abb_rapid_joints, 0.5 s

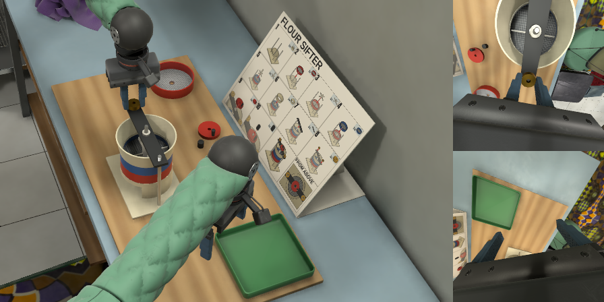R joints 103 28 -94 86 -79 93 91, 858 -54 216, -1 0 -100, -55 -84 0, 110. L joints 131 59 -125 120 107 -81 162, 653 315 196, 0 0 -100, -95 -32 0, 27. Torso joints 562. Base. Camera 779 -906 1369, 5 68 -73, 100 0 7
T_ROB_R: MoveAbsJ [102.9,27.7,-93.8,86.1,-78.9,92.7,91.4], vmax, fine, tool0;
T_ROB_R: g_MoveTo 110.0;
T_ROB_L: MoveAbsJ [130.8,58.8,-125.2,119.8,107.4,-80.9,162.1], vmax, fine, tool0;
T_ROB_L: g_MoveTo 26.9;
Set_torso [562.0];
Set_base [0.0,0.0,0.0];

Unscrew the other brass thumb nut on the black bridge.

T_ROB_L: MoveAbsJ [130.7,58.7,-125.1,119.7,107.5,-80.9,161.8], vmax, fine, tool0;
T_ROB_L: g_MoveTo 37.9;
Set_base [0.1,0.0,0.0];
